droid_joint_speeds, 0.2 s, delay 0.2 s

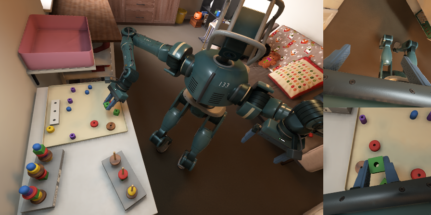R joints 92 88 -102 136 43 -70 -103, 417 -373 112, 61 -21 -77, -32 -95 0, 27. L joints 145 69 -106 121 -55 110 -125, 300 292 320, 0 0 -100, 0 -100 0, 110. Torso joints 300. Base. Camera 753 79 778, -60 -26 -76, -57 80 17

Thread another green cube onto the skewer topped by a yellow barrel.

[0.26, -0.93, -0.08, -0.27, 0.21, -0.41, 0.49, 1.00, 0.01, -0.01, 0.01, -0.02, 0.01, 0.02, 0.00, 0.00, -0.009, 0.000, 0.000, 0.00]
